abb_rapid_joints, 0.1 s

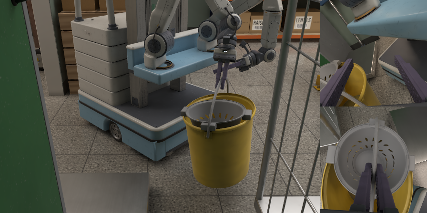R joints -22 10 133 -48 46 -55, 609 -195 489, 22 -49 -84, -91 -41 0, 8. L joints 10 44 136 49 76 -25, 445 35 452, -50 -83 -24, -73 55 -41, 80. Torso joints 192. Camera 1209 -1101 925, -64 63 -44, 71 71 -1
T_ROB_R: MoveAbsJ [-21.6,10.4,133.3,-48.2,45.9,-55.3], vmax, fine, tool0;
T_ROB_R: g_MoveTo 7.9;
T_ROB_L: MoveAbsJ [10.3,44.3,135.7,48.7,76.0,-24.9], vmax, fine, tool0;
T_ROB_L: g_MoveTo 80.0;
Set_torso [191.5];

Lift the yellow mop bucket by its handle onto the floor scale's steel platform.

T_ROB_R: MoveAbsJ [-15.3,7.4,134.0,-47.4,45.6,-60.4], vmax, fine, tool0;
T_ROB_R: g_MoveTo 0.2;
T_ROB_L: MoveAbsJ [10.3,44.3,135.7,48.8,76.0,-25.0], vmax, fine, tool0;
